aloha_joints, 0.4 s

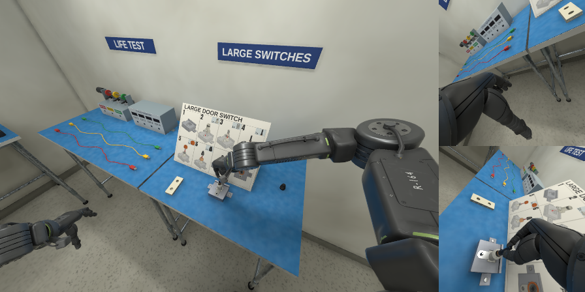R joints 97 43 -111 119 53 -50 62, 501 -87 98, -1 1 -100, 87 50 0, 0, tips 13 29 105, 13 47 105, 5 37 60, -8 34 53, -18 33 48. L joints -11 103 -27 123 32 -27 73, 416 386 36, 0 0 -100, -100 0 0, 81, tips 13 10 103, 18 -89 104, 3 -90 105, -11 -90 102, -24 -88 86. Torso joints 731. Base. Head -10 40. Camera 150 -27 566, 75 -13 -65, -17 -99 -1
[-0.188, 1.797, -0.467, 2.145, 0.561, -0.477, 1.276, 1.00, 0.013, 0.010, 0.103, 0.018, -0.089, 0.104, 0.003, -0.090, 0.105, -0.011, -0.090, 0.102, -0.024, -0.088, 0.086, 1.693, 0.751, -1.940, 2.069, 0.924, -0.880, 1.077, 0.00, 0.013, 0.029, 0.105, 0.013, 0.047, 0.105, 0.005, 0.037, 0.060, -0.008, 0.034, 0.053, -0.018, 0.033, 0.048, 0.731, 0.000, 0.000, 0.000, -0.173, 0.698]

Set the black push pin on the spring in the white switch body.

[-0.188, 1.797, -0.467, 2.145, 0.561, -0.476, 1.276, 1.00, 0.013, 0.010, 0.103, 0.018, -0.089, 0.104, 0.003, -0.089, 0.105, -0.011, -0.090, 0.102, -0.024, -0.088, 0.086, 1.659, 0.758, -1.939, 2.062, 0.884, -0.854, 1.090, 0.01, 0.013, 0.031, 0.104, 0.013, 0.045, 0.105, 0.005, 0.037, 0.060, -0.008, 0.034, 0.053, -0.018, 0.033, 0.048, 0.731, 0.000, 0.000, 0.000, -0.174, 0.698]
